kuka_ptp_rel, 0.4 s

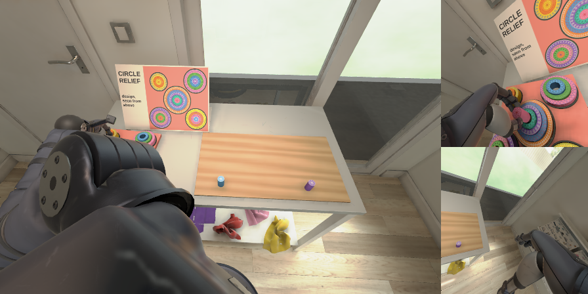R joints 91 35 -64 117 -115 105 -108, 499 -101 450, 0 0 -100, 100 0 0, 96, tips 15 -12 123, 21 106 124, 4 106 125, -13 107 122, -28 104 102. L joints -50 25 68 95 43 -54 21, 88 732 116, 5 1 -100, -35 -94 -3, 18, tips 15 -29 124, 24 -63 125, 6 -62 125, -10 -43 56, -22 -42 51. Torso joints 807. Base. Head 49 52. Camera 100 57 712, 40 47 -79, 75 -66 0

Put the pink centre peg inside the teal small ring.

R: PTP_REL {A1 -0.03, A2 0.04, A3 0.00, A4 -0.05, A5 -0.02, A6 -0.06, A7 -0.07}
L: PTP_REL {A1 3.50, A2 -1.19, A3 -1.33, A4 0.90, A5 -8.87, A6 -2.33, A7 7.06}
L: GRIP(3.0)
